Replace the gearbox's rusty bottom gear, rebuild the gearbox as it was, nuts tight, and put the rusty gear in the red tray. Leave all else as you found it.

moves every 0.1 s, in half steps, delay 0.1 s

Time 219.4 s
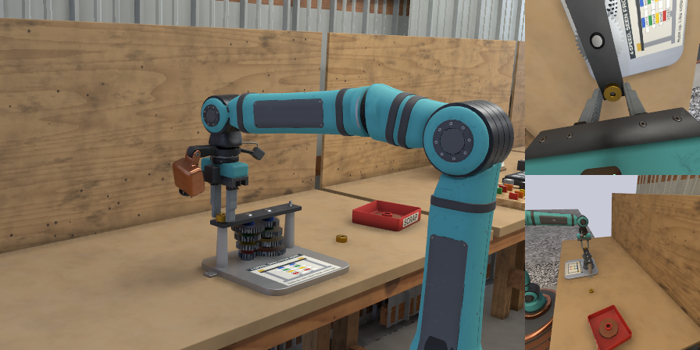C511 R478597617500600500569500427038

R502498498500372500500
R502498498500396500500
R500498500500440498500
hold
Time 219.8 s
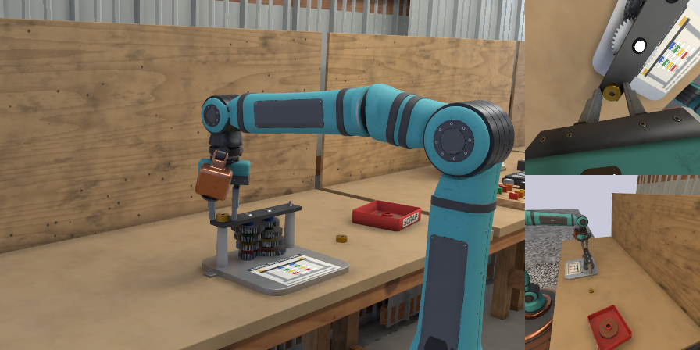C511 R478597617500600500600500501038

hold
R502498498500500500462
hold
hold
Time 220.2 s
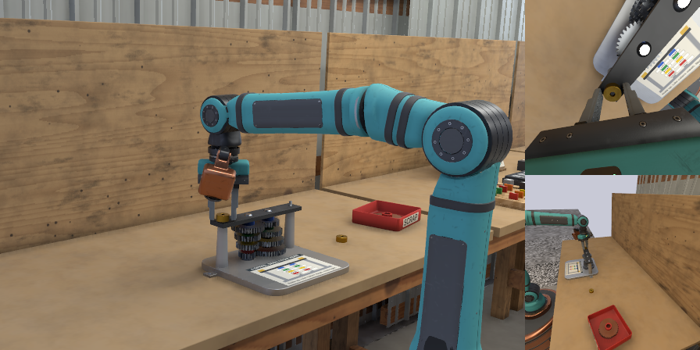C511 R478597617500600500600500506029

hold
R502498498500526500500
R502498498500568500500
R502498498500606500500
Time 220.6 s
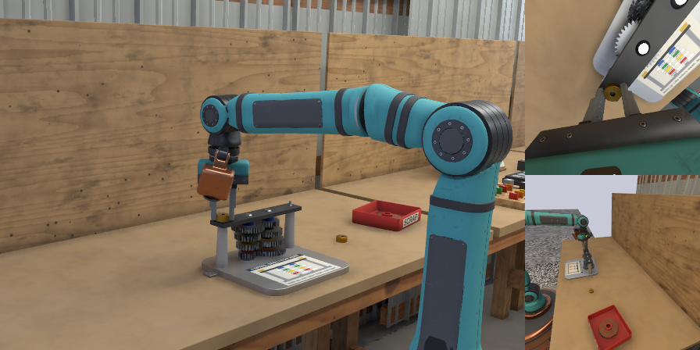C511 R478597617500600500600500497028

R502498498500622500500
R502498498500626500500
R502498498500628500500
R502500500500628500500
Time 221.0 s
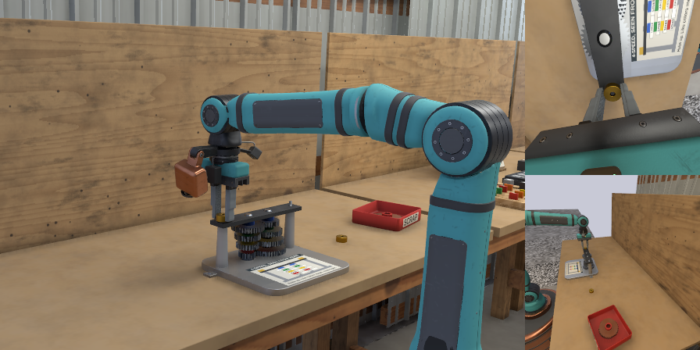C511 R478597617500600500571500429028

R502500500500628500500
R502500500500626500500
R502500500502626500500
R500500500502628500500
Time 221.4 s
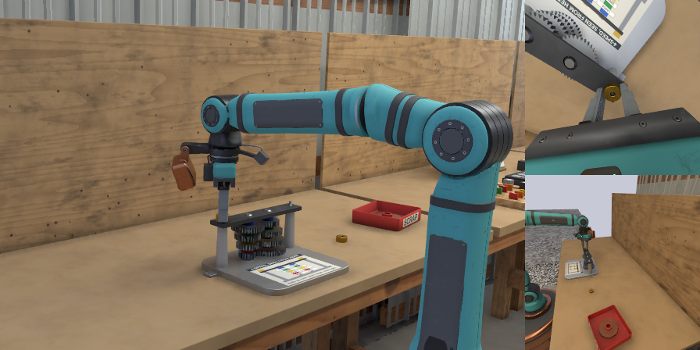C511 R478597617500600500508500400028

R500500500502628500500
R500500500502628500500
R502500500502626500500
R502500500500628500500
